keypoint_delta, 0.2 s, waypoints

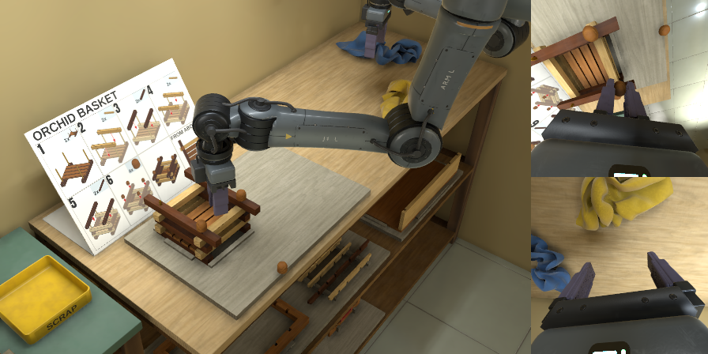R 318 784 1572, 0 100 0, -41 0 -91, 94. L -95 796 893, 0 100 0, 36 0 -93, 21. Base. Camera 958, 0 63 78, 100 0 0

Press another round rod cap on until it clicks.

R500500500 L456490521493500519508500481 B500500500
